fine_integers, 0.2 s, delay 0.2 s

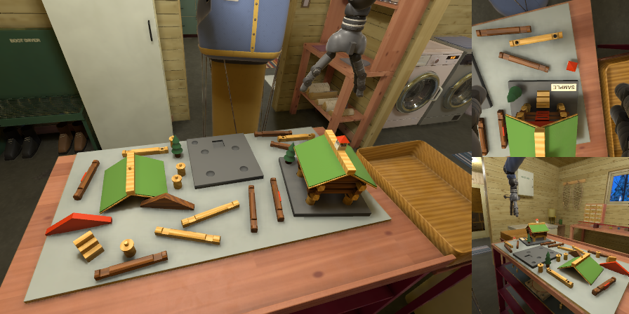R 535 309 287, 0 0 -100, 0 100 0, 152, tips 0 -92 177, 15 90 178, -15 90 178. Base. Camera 1296 -7 617, -76 1 -65, -2 100 5
53478,30939,28705,5,-31380,10,15230,0,-9179,17670,1517,9016,17822,-1517,9016,17822,0,0,0

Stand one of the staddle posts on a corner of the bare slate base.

53441,30013,29581,6,-31396,0,13927,0,-7979,17670,1517,7816,17822,-1517,7816,17822,0,-5,0
